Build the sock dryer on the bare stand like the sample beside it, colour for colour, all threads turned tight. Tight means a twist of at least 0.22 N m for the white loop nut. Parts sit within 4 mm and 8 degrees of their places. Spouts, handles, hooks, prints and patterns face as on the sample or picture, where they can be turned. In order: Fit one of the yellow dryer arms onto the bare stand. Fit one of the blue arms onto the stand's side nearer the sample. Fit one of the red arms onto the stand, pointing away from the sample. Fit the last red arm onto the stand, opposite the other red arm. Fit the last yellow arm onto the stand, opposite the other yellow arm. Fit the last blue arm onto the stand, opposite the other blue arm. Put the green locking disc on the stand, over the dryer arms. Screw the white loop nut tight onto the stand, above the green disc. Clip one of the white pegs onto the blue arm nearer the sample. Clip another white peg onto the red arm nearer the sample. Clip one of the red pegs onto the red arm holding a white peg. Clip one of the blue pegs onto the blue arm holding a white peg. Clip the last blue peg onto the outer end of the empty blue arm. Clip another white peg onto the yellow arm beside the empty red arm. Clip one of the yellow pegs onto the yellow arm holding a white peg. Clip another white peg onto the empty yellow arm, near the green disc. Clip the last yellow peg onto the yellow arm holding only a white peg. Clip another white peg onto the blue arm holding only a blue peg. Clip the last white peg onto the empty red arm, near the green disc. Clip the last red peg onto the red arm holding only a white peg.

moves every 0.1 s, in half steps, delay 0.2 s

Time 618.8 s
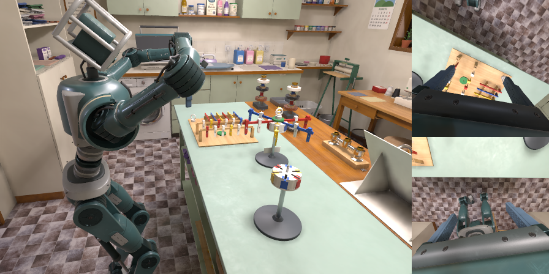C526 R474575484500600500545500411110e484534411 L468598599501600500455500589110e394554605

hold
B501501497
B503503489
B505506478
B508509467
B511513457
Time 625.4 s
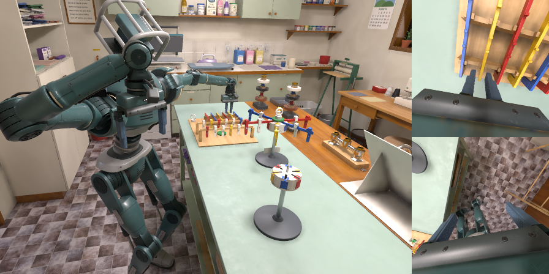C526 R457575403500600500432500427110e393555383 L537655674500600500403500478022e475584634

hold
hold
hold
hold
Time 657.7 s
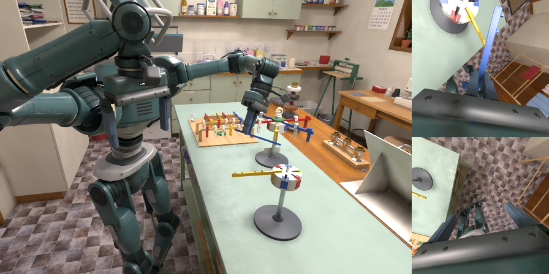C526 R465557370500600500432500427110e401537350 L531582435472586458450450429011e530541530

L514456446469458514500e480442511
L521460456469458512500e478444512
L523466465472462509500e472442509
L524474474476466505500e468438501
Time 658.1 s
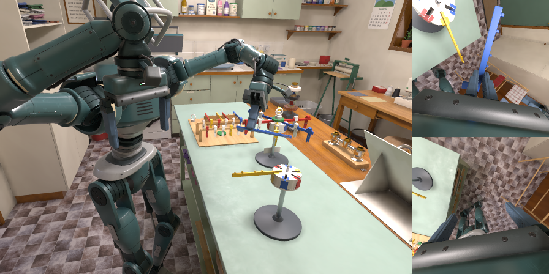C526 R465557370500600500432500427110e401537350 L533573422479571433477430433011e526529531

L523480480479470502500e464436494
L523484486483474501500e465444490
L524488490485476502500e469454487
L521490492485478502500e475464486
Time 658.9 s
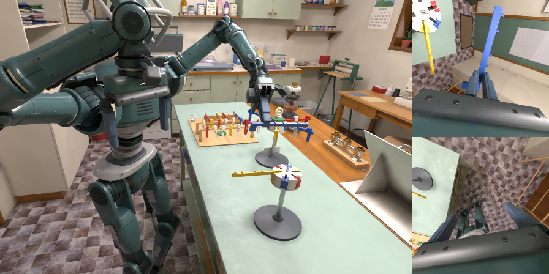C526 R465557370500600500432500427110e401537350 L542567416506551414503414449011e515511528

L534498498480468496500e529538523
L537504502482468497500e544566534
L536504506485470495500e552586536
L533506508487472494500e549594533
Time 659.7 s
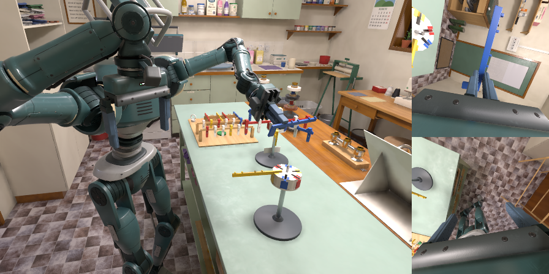C526 R465557370500600500432500427110e401537350 L556568418545530416513404473011e528536537

L534516520488470492500e515578498
L533520524488468490500e511572497
L531524528487466488500e508568494
L528526531489466488500e505562489
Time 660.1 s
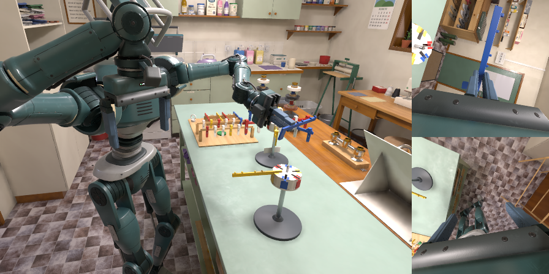C526 R465557370500600500432500427110e401537350 L564572423566518427511402486011e532552537

L525528535491468489500e501554490
L521528533493470490500
L517526534492472491500
L514526531494476492500
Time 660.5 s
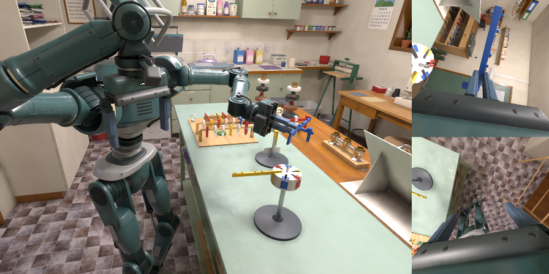C526 R465557370500600500432500427110e401536350 L569577429581509442506400494011e532564535

L511520528496480493500
L507518525498482493500
L504516522497484495500
L503512518499486496500e500508492
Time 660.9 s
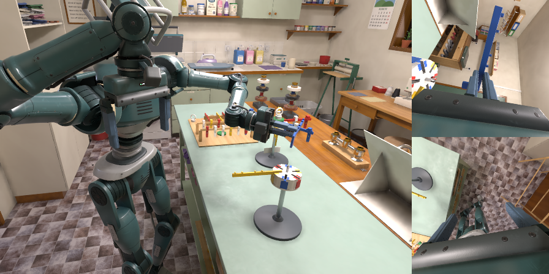C526 R465557370500600500432500427110e400536350 L571581436589502455502400498011e532569533

L502510513499490498500e502498494
L502506507499494498500e501500496
L501502504
hold
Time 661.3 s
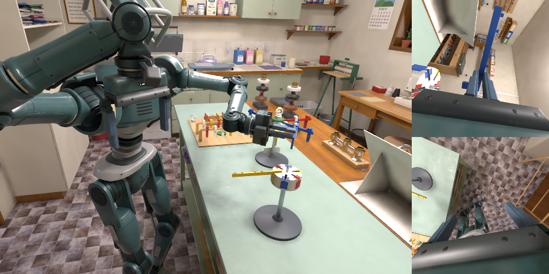C526 R465557370500600500432500427110e401537350 L572584438592500462499400500011e532570532

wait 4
L501500498
hold
hold
hold
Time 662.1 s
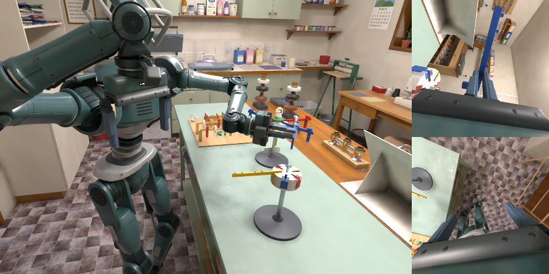C526 R465557370500600500432500427110e401537350 L572584438593499462499400500011e532571532

L498520499502500499500
L498540499507502498500
L501556498509502498500
L501556498507500498500
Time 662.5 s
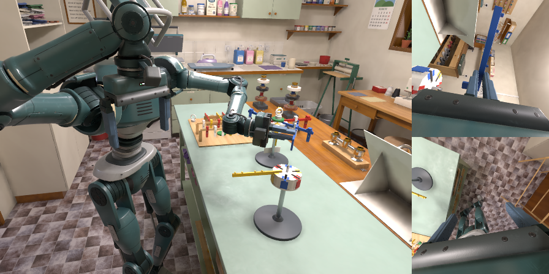C526 R465557370500600500432500427110e401537350 L572588438592500462498400497011e532573531

L499552498507500496500
L499542498509500496500e498510491
L498530499507500498500
L498518499
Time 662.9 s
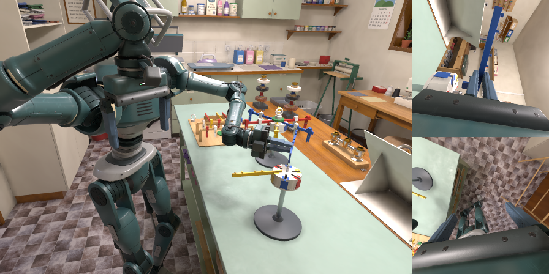C526 R465557370500600500432500427110e401537350 L572599438592500462496400491011e531577530

L498512501
hold
L502502501
L504502499
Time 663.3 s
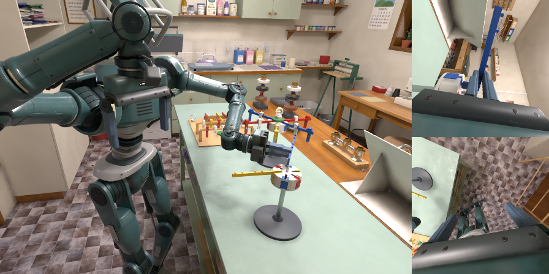C526 R465557370500600500432500427110e401537350 L571601438592500462496401490011e531578529

hold
L498502499
hold
L498502499
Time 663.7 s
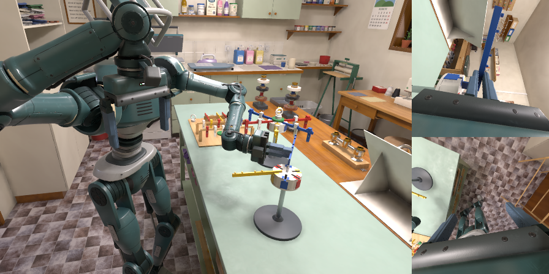C526 R465557370500600500432500427110e401537350 L572602438592500462496401490011e531578529

L499502498
L497504495
L499504498498500501500
L498504499495502503500
L498504499495502503500
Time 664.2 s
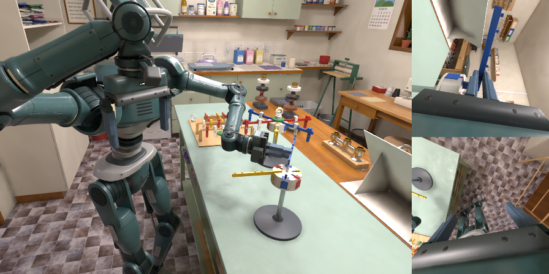C526 R465557370500600500432500427110e401537350 L572602438593500462496401491011e530579528

hold
hold
hold
L499502498498502501500
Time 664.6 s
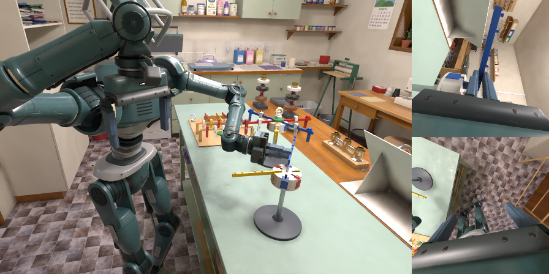C526 R465557370500600500432500427110e401537350 L572603438592500462497400493011e530579529

L498506499493502502500
L500510500493500504500
L500512500493500504500
L500512500493502504500
L498514499
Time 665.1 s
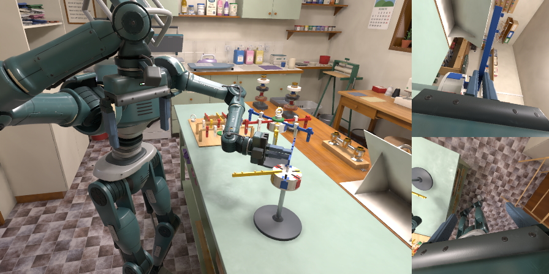C526 R465557370500600500432500427110e401537350 L572604438593499462498400498011e530581529

L499512498
L499512498
L499512498
L499512498
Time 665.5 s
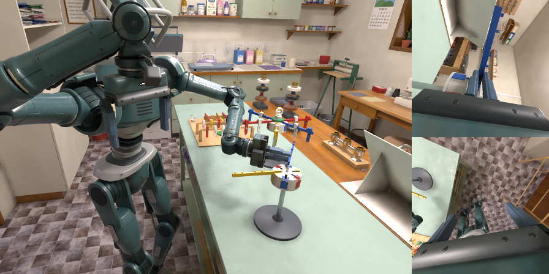C526 R465557370500600500432500427110e401537350 L572606438592500462499400500011e529583529

L499512498
L499514498
L499514498
L499512498e500500494
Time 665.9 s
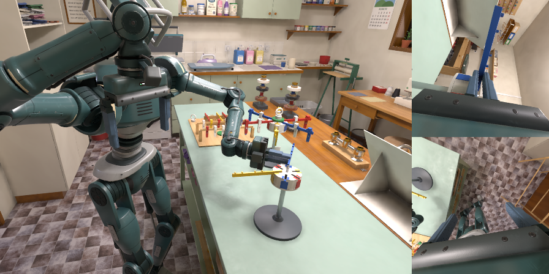C526 R465557370500600500432500427110e401537350 L572609438592500462500400500011e529584529

L499510498
hold
hold
hold
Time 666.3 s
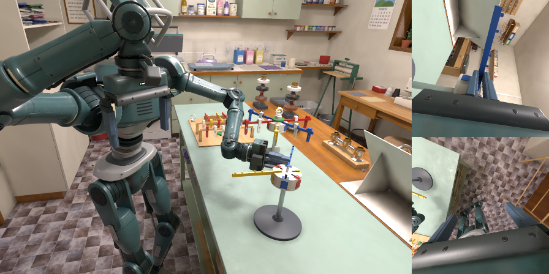C526 R465557370500600500432500427110e401537350 L572611438592500462500400500011e529584528

L499500498502500501511
hold
L499500498
hold
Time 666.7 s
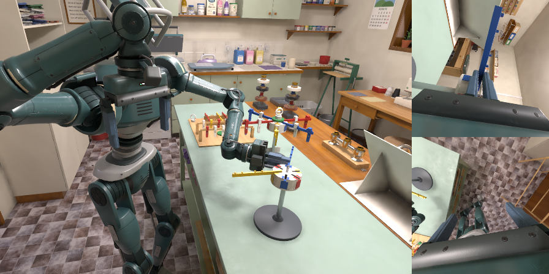C526 R465557370500600500432500427110e401537350 L572611438592500462500400499020e529584528

L499500502
L490500505
L476496510
L467484513
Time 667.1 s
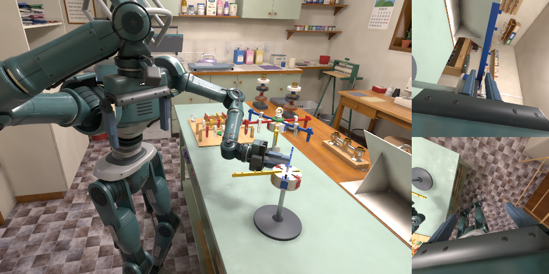C526 R465557370500600500432500427110e401537350 L571611438592500462500400499022e529585529

L464468516
L468446516
L474426511e510464515
L484412506e511454512
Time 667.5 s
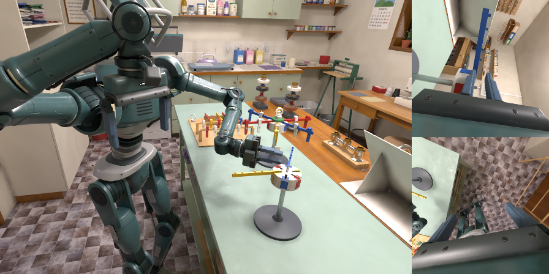C526 R465557370500600500432500427110e401537350 L564605442592500462500400499022e529583532

L492408498499504498500e510452509
L498426479498516493500
L498442456500532487500
L490438435502550480500
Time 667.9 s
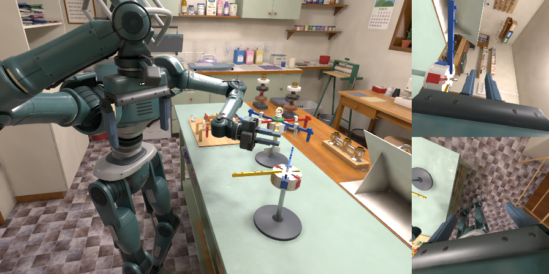C526 R465557370500600500432500427110e401537350 L561587441590498457498400500022e531574535

L475430422505564474500e502450528
L461434428512570472500e499446531
L456450445516564475500e497452530
L469474470511540484500e497476524
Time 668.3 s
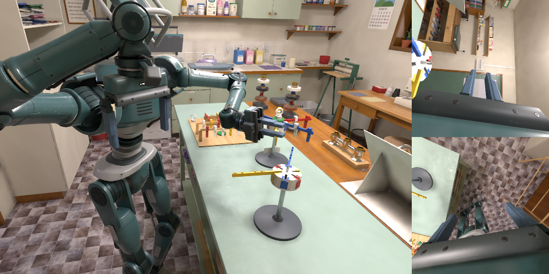C526 R465557370500600500432500427110e401537350 L557574426564487424481402500022e532564540

Le499492510
L499500498501504498500
hold
hold
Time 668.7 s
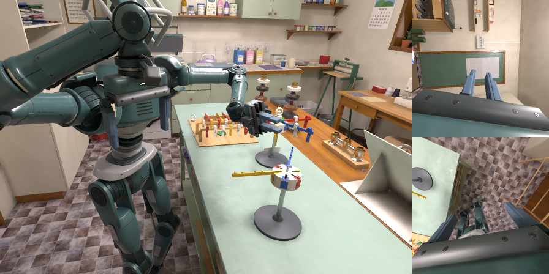C526 R465557370500600500432500427110e401537350 L553570422549487414474404499022e531561542

hold
L498500499502502501500
L495498496502506499500
L489494495506510495500
L483492493507516492500
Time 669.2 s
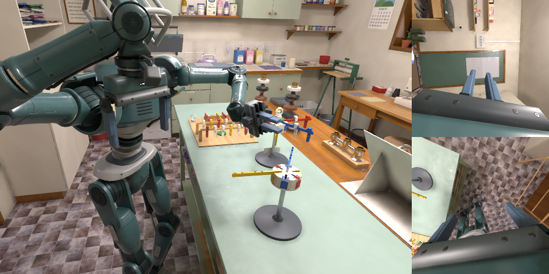C526 R465557370500600500432500427110e401537350 L553570422547488413474404499022e531561543

L478492491512522489500
L473494492514526487500
L470496495519530485500
L468504501523532484500
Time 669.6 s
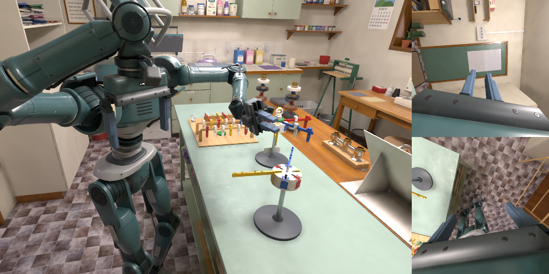C526 R465557370500600500432500427110e401537350 L549569421535491407467406497022e531558545

L466510509528534483500
L468520518532534482500
L473526529537532482500
L478532539539530480500e490484528
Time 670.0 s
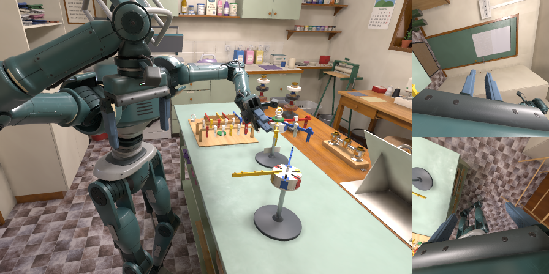C526 R465557370500600500432500427110e401537350 L542570421512506401454412489022e530555550

L486536548541528483500
L496542557544524484500
L500540563544520484500e489482522
L507538567544516486500e490486520
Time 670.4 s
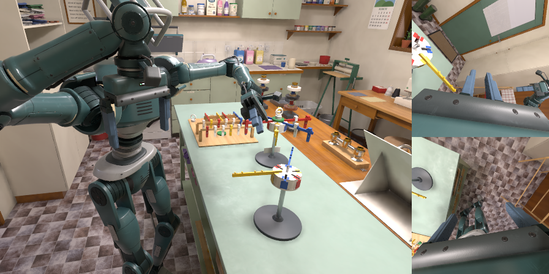C526 R465557370500600500432500427110e401537350 L538577430495533406439424477022e527551555

L511532568541512489500e491490518
L514528567536510490500e491490516
L514522560532508491500e492490514
L513516550527504493500e492490512
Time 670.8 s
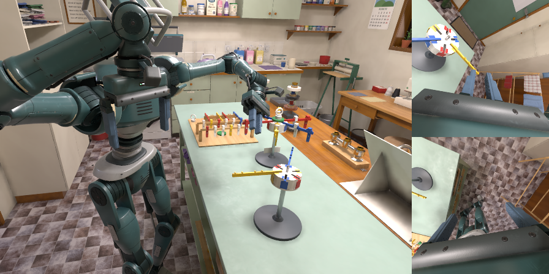C526 R465557370500600500432500427110e401537350 L540585444490561421429440463022e525549560

L510512538520502495500e496496507
L505508524513502498500
L503504511
hold
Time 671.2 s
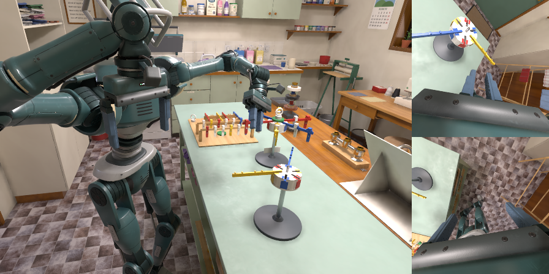C526 R465557370500600500432500427110e401537350 L543588454491574434425451455022e524548562

L500500500
hold
hold
L499502516511500499500
L499508539526500495500
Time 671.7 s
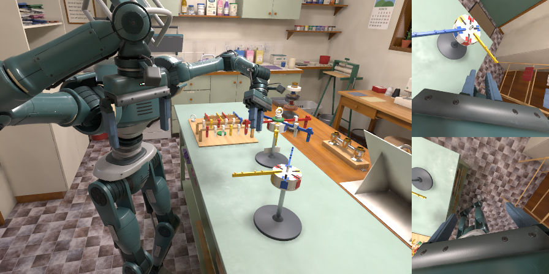C526 R465557370500600500432500427110e401537350 L543588455491575434425451455022e524548562

L499512575536502492500
L498518608540504493500
L497520632540506493500
L496520643540506493500
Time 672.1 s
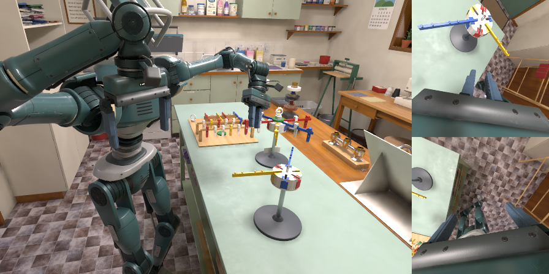C526 R465557370500600500432500427110e401537350 L543591469494588452423466446022e521544566

L493518644540508493500e458502557
L492518641542508493500e457502554
L491518643542508493500e455510554
L491518645542510493500
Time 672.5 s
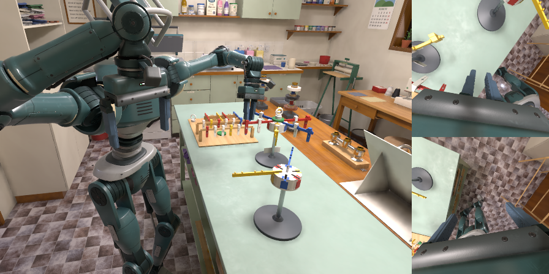C526 R465557370500600500432500427110e401537350 L541595503498598483418489443022e513545578

L487518642530510496500
L485518635515510498500
L482518632504510499500
L478516631500510500500
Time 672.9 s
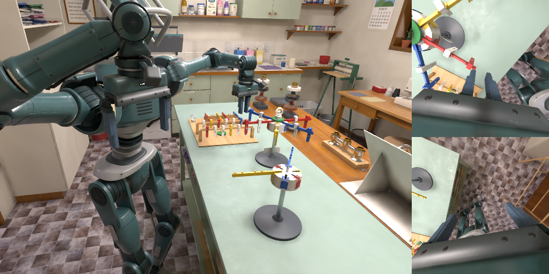C526 R465557370500600500432500427110e401537350 L539598528501600500415500447022e500552591

L478518631500510500500
L476524631502510501500e400568535
L472532629502510501500e403560524
L471542627500510500500e399540518
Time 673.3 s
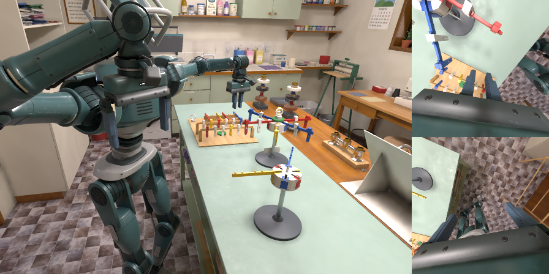C526 R465557370500600500432500427110e401537350 L535603556501600500412501453022e479566602

L467548626500510500500e402506513
L465548625502510501500e408496508
L464546621502508501500e420504502
L463548618502508499500e430512496
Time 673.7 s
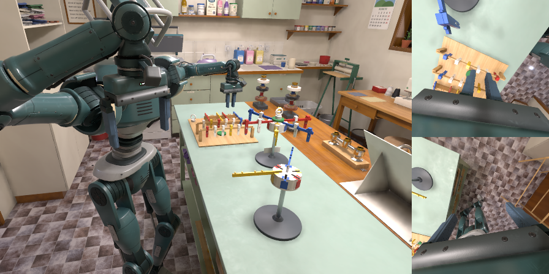C526 R465557370500600500432500427110e401537350 L528612583500600500408500460022e458570606

L461550620502508499500e437510494
L459548619502510501500e450508494
L455548616500510500500e464508494
L456548614500508500500e473508494
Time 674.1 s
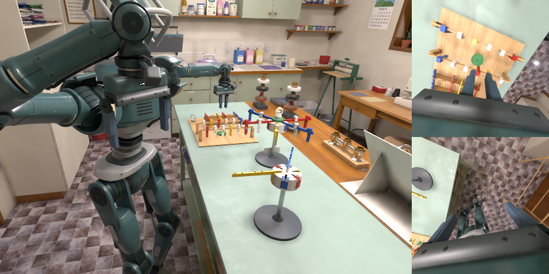C526 R465557370500600500432500427110e401537350 L518623611500600501406500466022e445573605

L454548616502508501500e481508494
L452548615502508501500
L450548614501508498500
L450548613501508498500
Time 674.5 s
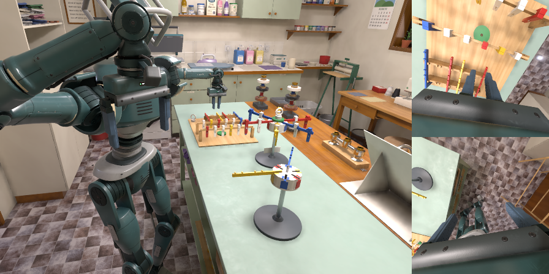C526 R465557370500600500432500427110e401537350 L509632632500600500404500471022e441574604

L453546611502506501500e527512502
L456544608502506501500e543518502
L461536589
L473526565502504499500
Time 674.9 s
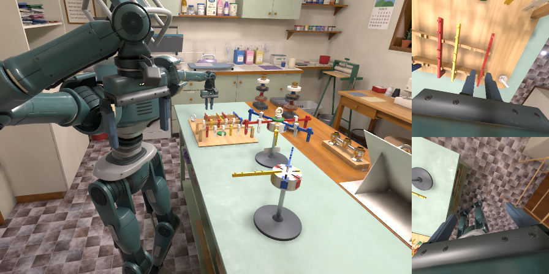C526 R465557370500600500432500427110e401537350 L499643656500600500403500475022e446576604

L487514538
L500504515
L503500503
hold
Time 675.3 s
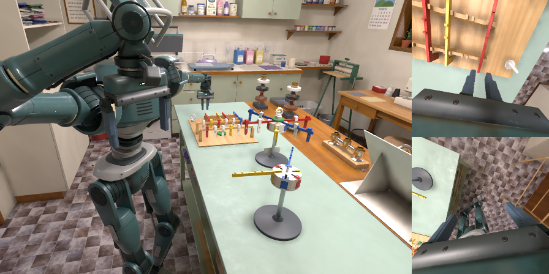C526 R465557370500600500432500427110e401537350 L494646665501600500403501477022e452577604

hold
L503512497
L506530495498500501500
L505538497
L504532499
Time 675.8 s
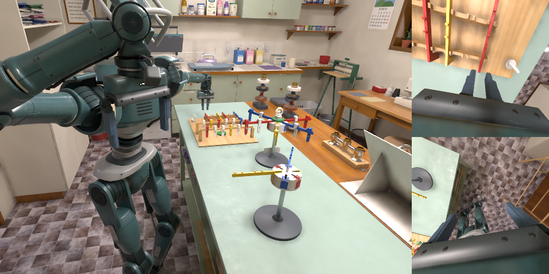C526 R465557370500600500432500427110e401537350 L495648665500600501403501477022e454578604

L500520500
hold
L500502500
L500500500500500500478
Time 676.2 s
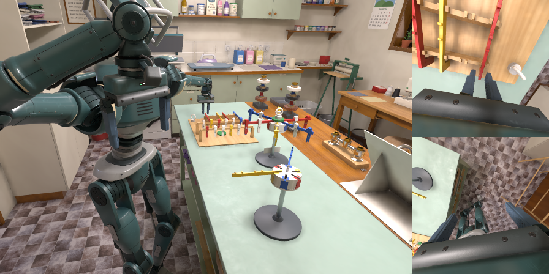C526 R465557370500600500432500427110e401537350 L496654664500600499403500477022e457580604

hold
hold
hold
hold
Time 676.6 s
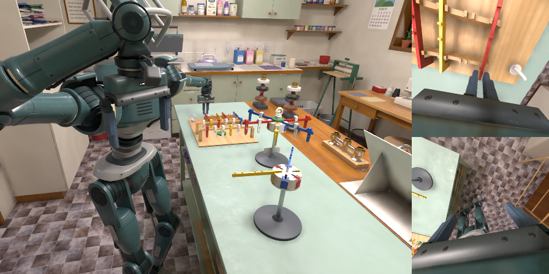C526 R465557370500600500432500427110e401537350 L496654664500600499403500477006e457580604

hold
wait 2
L500480500
L501456498
L501428496
